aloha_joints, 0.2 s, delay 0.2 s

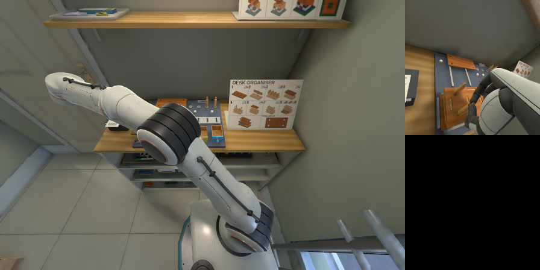R joints -53 35 63 -73 108 68, 561 434 168, 2 -3 -100, 69 -72 3, 0, tips 24 53 154, 26 77 156, 9 64 89, -14 61 80, -31 59 72. Torso joints 393. Base. Camera 18 149 655, 64 -8 -77, -12 -99 0
[-0.931, 0.617, 1.107, -1.272, 1.891, 1.188, 0.00, 0.024, 0.053, 0.154, 0.026, 0.077, 0.156, 0.009, 0.064, 0.089, -0.014, 0.061, 0.080, -0.031, 0.059, 0.072, 0.393, 0.000, 0.000, 0.000]

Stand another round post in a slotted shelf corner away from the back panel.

[-0.933, 0.622, 1.142, -1.253, 1.850, 1.235, 0.00, 0.027, 0.069, 0.146, 0.030, 0.062, 0.147, 0.009, 0.063, 0.089, -0.014, 0.062, 0.079, -0.030, 0.059, 0.073, 0.393, 0.000, 0.000, 0.000]
